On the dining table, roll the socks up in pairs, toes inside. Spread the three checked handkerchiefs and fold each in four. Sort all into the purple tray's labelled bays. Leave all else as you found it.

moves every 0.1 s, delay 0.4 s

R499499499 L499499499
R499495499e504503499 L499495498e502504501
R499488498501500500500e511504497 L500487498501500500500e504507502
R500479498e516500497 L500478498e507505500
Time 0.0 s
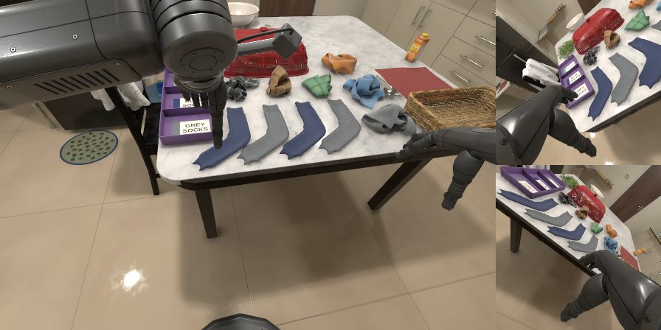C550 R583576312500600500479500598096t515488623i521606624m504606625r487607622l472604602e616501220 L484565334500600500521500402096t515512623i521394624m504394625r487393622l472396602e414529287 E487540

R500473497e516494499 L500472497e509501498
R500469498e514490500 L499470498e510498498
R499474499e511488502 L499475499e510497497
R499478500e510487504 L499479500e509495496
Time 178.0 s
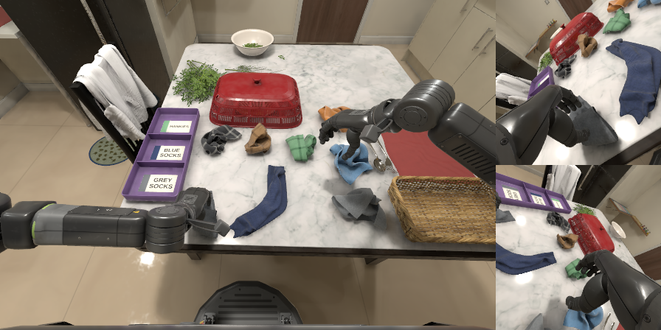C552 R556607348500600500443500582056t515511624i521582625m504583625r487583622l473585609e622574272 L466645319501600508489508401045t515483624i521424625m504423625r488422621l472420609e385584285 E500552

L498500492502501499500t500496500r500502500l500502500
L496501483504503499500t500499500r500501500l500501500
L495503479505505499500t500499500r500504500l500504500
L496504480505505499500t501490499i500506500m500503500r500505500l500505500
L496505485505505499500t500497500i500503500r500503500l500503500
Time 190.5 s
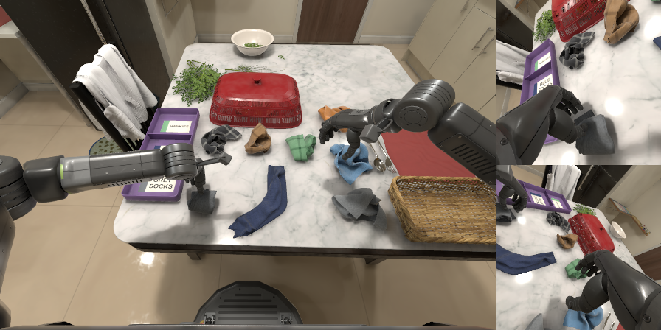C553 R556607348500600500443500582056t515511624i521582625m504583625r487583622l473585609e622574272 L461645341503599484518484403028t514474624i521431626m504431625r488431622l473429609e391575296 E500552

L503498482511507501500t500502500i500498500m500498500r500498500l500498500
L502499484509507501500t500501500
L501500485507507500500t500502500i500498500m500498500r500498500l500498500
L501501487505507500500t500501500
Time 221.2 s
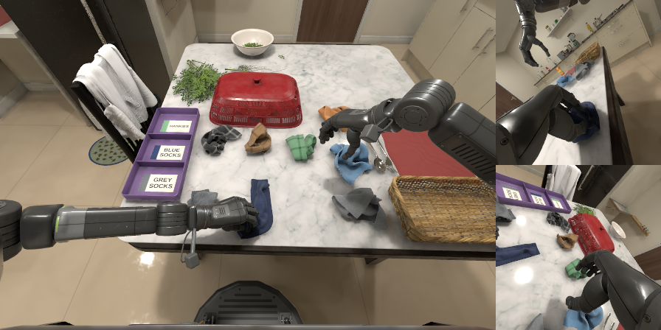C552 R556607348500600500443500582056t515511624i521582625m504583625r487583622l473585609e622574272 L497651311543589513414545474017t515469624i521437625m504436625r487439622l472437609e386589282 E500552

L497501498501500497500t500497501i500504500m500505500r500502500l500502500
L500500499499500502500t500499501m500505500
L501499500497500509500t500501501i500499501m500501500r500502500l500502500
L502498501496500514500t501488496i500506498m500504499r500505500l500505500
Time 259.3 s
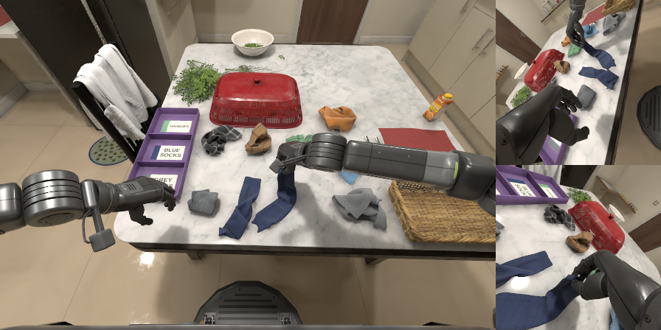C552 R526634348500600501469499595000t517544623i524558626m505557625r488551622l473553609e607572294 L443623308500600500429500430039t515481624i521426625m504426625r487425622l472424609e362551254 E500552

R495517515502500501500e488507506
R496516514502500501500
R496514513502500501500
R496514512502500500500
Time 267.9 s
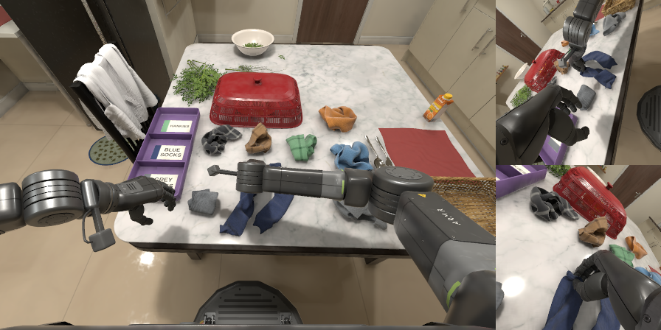C552 R501655350500600500520500598000t516546621i521559625m504557624r488555622l472557609e572592304 L444623308500600500429500429039t515481624i521426625m504426625r487425622l472424609e362551254 E500552

R501479494
R501477493500499499500r500499500
R501477493500499499500i499482492m500493497l500499500
R500476492500498500500t503522488e504489505
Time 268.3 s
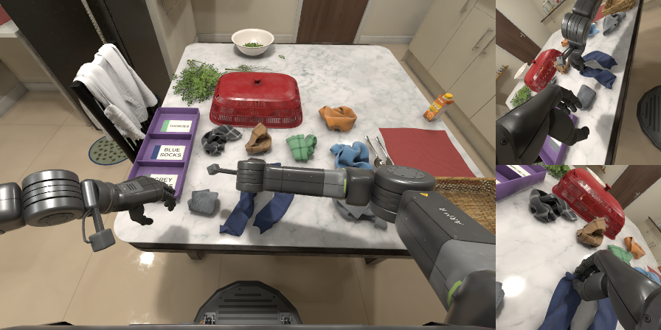C553 R501653349500600500519500598000t516546621i521559625m504556624r488554622l472556609e572592303 L444623308500600500429500430039t515481624i521426625m504426625r487425622l472424609e362550253 E500552

R499474490500497500500i498481493e504488506
R498472487500497500500t502522488i497482493r500499500e504488505
R498471485499496500500
R498469484499496500500t503523488i498481492l500499500
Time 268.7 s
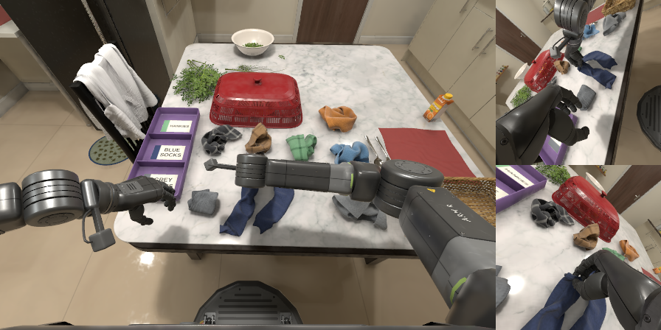C552 R501643347501600500518500598000t517546621i523559625m504556624r488553622l472555609e574589305 L444623308500600500429500430039t515481624i521426625m504426625r487425622l472424609e362550254 E500552

R498469483500496500500
R499470483500497500500
R499470483500496500500
R500470484499495500500e501486506
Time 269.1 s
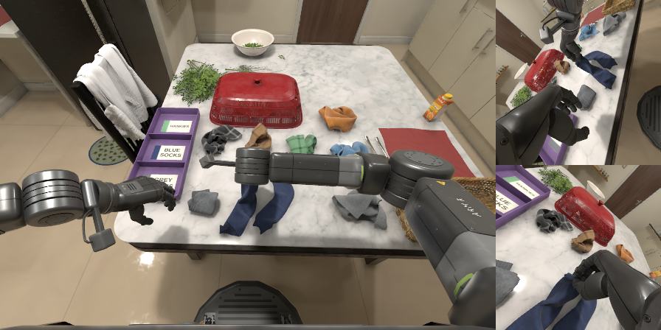C552 R500632341500600499513500599000t516546621i522559626m503555624r488552622l472555609e576584307 L444623308500600500429500430039t515481624i521426625m504426625r487425622l472424609e362551254 E500552

R500470483498494500500
R501469483498493500500
R501469483498492500500e502477507
R501470484498492500500e504466509
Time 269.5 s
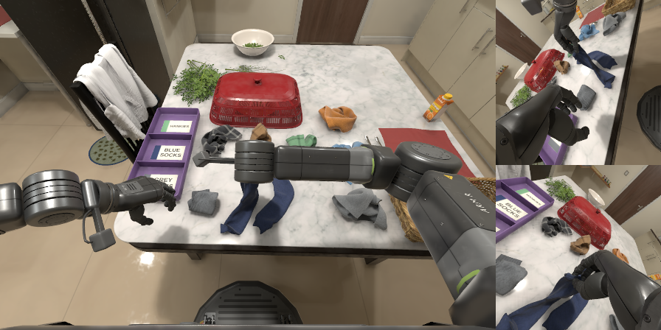C552 R499620334500600500507500600000t517547621i523559626m503555624r488552622l472554609e576581308 L444623308500600500429500430039t515481624i521426625m504426625r487425622l472424609e362550254 E500552

R500471485498493500500e504459509
R501472487497493500500e504462506
R501472488497493500500m501494497e505464504
R504474490498492500500e509473501
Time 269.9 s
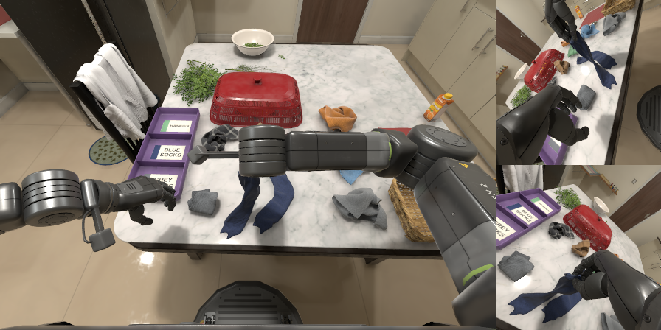C553 R499607327501600497497503600000t517547621i523559626m503555624r488552622l472554609e577573311 L444623308500600500429500430039t515481624i521426625m504426625r487425622l472424609e362550254 E500552

R507475492498491500500
R512477493498490500500
R517478494498490500500
R521479495498490500500
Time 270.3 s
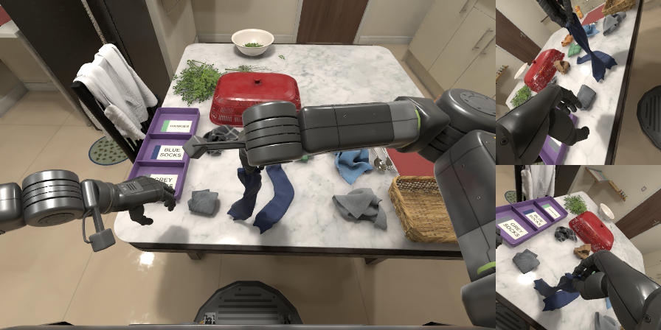C552 R499596322501600494487506599000t517547621i523559626m503555624r488552622l472554609e579558313 L444623308500600500429500430039t515481624i521426625m504426625r487425622l472424609e362550254 E500552

R521482496499491500500
R514488497499494500500
hold
R501499500
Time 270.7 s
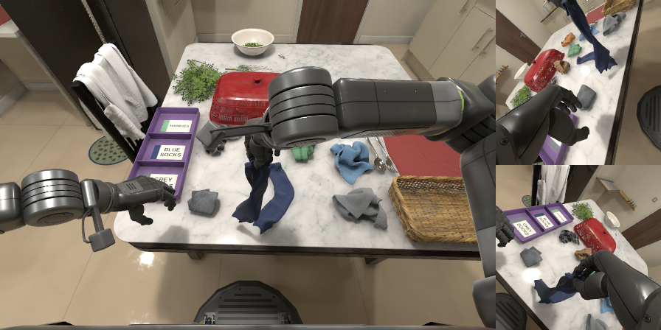C553 R505585319502600492472508595000t517547621i523559626m504555624r488552622l472554609e589550310 L444622308500600500429500430039t515481624i521426625m504426625r487425622l472424609e362550254 E500552

hold
hold
hold
hold
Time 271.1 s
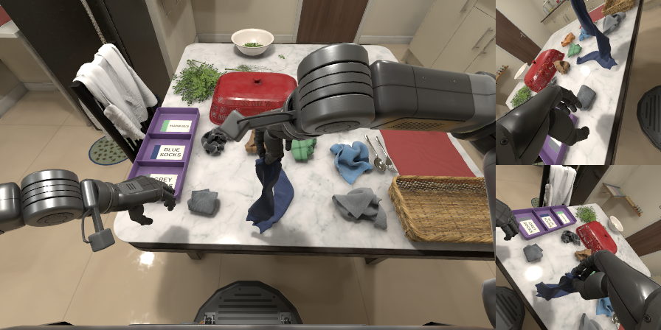C552 R508583318503600491466509594000t517547621i523559626m504555624r488552622l472554609e593549308 L443622308500600500429500430039t515481624i521426625m504426625r487425622l472424609e361550254 E500552

hold
hold
hold
hold
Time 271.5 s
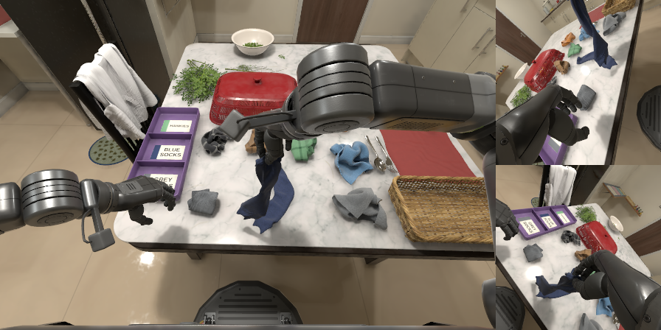C553 R509583318503600491467509594000t517547621i523559626m504555624r488552622l472554609e593549308 L443622308500600500429500430039t515481624i521426625m504426625r487425622l472424609e362550253 E500552

hold
hold
hold
hold
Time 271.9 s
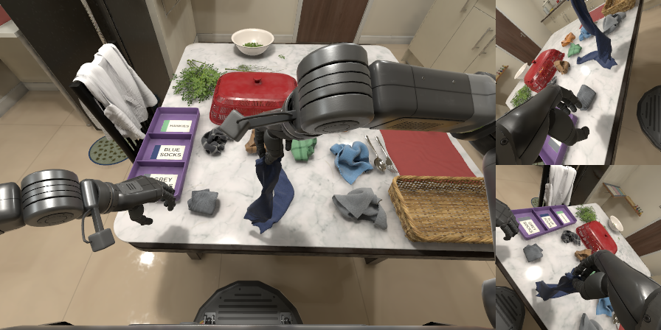C553 R509583318503600491467509594000t517547621i523559626m504555624r488552622l472554609e593549308 L443622308500600500429500430039t515481624i521426625m504426625r487425622l472424609e362550253 E500552

hold
hold
hold
hold
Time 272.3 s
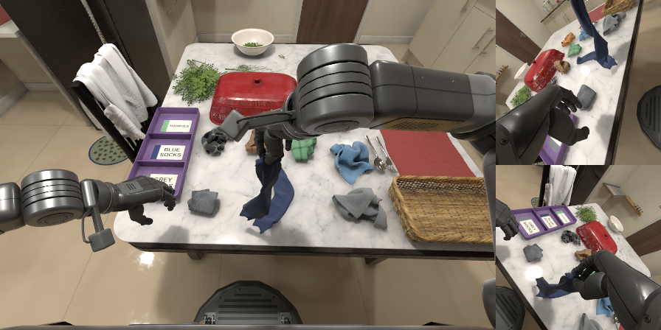C553 R508583318503600491467509594000t517547621i523559626m504555624r488552622l472554609e593549308 L443622308500600500429500430039t515481624i521426625m504426625r487425622l472424609e362550253 E500552

hold
hold
hold
hold
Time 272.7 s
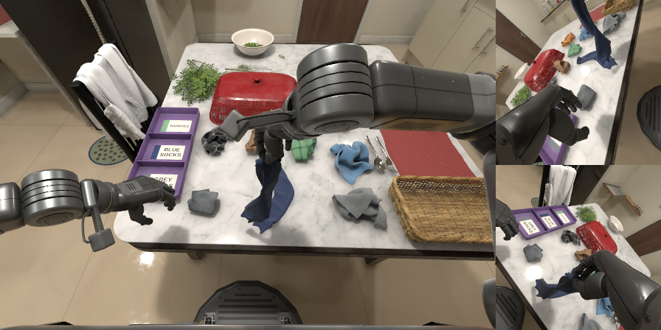C553 R508583318503600491467509594000t517547621i523559626m504555624r488552622l472554609e593549308 L443622308500600500429500430039t515481624i521426625m504426625r487425622l472424609e362550253 E500552

hold
hold
hold
hold
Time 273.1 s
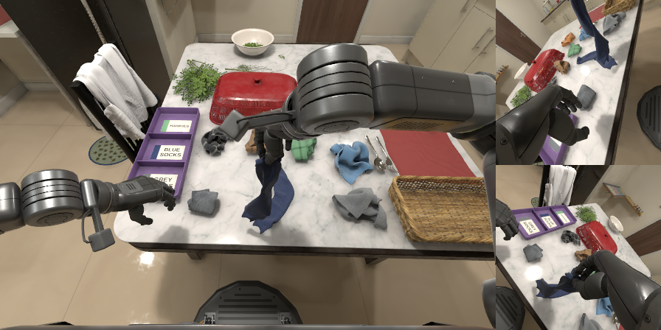C553 R508583318503600491467509594000t517547621i523559626m504555624r488552622l472554609e593549308 L443622308500600500429500430039t515481624i521426625m504426625r487425622l472424609e362550253 E500552

hold
hold
hold
hold
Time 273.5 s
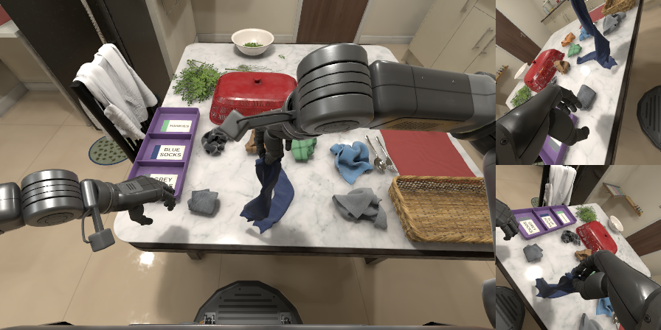C553 R508583318503600491467509594000t517547621i523559626m504555624r488552622l472554609e593549308 L443622308500600500429500430039t515481624i521426625m504426625r487425622l472424609e362550253 E500552

hold
hold
hold
hold
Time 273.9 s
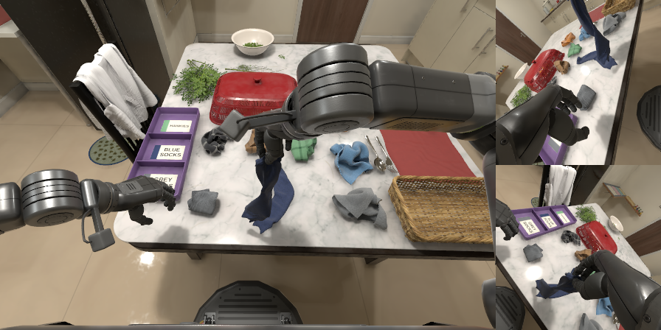C553 R509583318503600491467509594000t517547621i523559626m504555624r488552622l472554609e593549308 L443622308500600500429500430039t515481624i521426625m504426625r487425622l472424609e362550253 E500552

hold
hold
hold
hold
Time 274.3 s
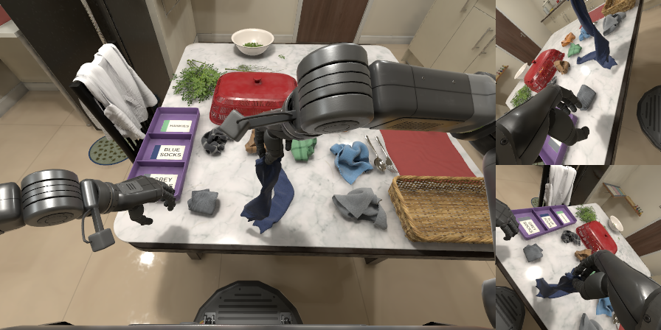C553 R509583318503600491467509594000t517547621i523559626m504555624r488552622l472554609e593549308 L443622308500600500429500430039t515481624i521426625m504426625r487425622l472424609e362550253 E500552

hold
R507502497501504500500
R512505495501507500500
R515507494501509500500
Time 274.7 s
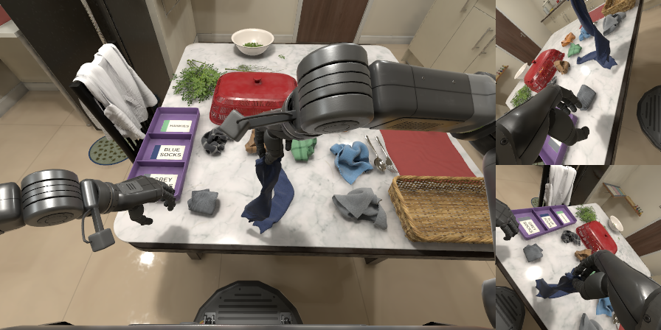C553 R509583318503600491467509594000t517547621i523559626m504555624r488552622l472554609e593549308 L443622308500600500429500430039t515481624i521426625m504426625r487425622l472424609e362550253 E500552

R514508494502509500500
R513509494502509500500
R511509495501509500500
R509508496501509500500e502500499
